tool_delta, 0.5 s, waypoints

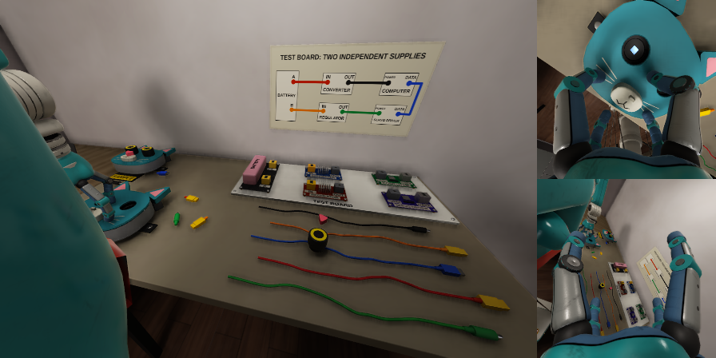R 230 -145 -21, -68 18 71, 74 11 67, 126, tips 0 -73 123, 72 0 123, 0 72 123, -72 0 123. L -360 248 276, 1 100 2, 22 -2 98, 74, tips 0 44 123, 45 0 123, 0 -43 123, -44 0 123. Base. Head 46 31. Camera 309, 0 52 85, 100 0 0

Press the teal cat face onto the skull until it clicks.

R500500500 L500493495517501500501t500500500i500500500m500500500r500500500 B499500500 E501500
